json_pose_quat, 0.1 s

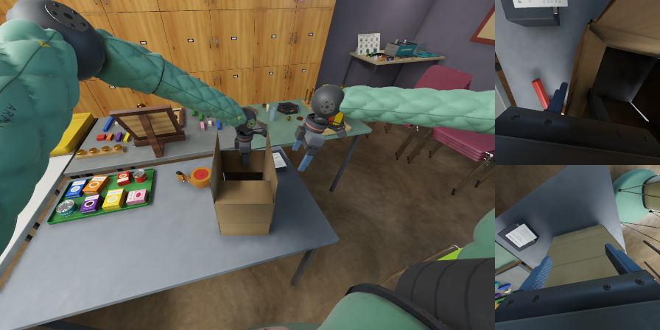R 563 -358 320, 6 20 -98, -95 31 0, 100. L 753 -218 183, 0 0 -100, -95 30 0, 38. Base. Camera 142 -33 751, 69 -22 -68, -31 -95 0
{"right": {"position": [0.563, -0.358, 0.320], "rotation": [0.084, -0.585, 0.804, 0.062], "gripper": 0.100}, "left": {"position": [0.753, -0.218, 0.183], "rotation": [0.000, 0.590, -0.808, -0.001], "gripper": 0.038}, "base": [0.000, 0.000, 0.000]}

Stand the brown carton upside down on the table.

{"right": {"gripper": 0.099}, "left": {"position": [0.746, -0.216, 0.183], "rotation": [0.001, 0.590, -0.808, -0.002], "gripper": 0.078}}
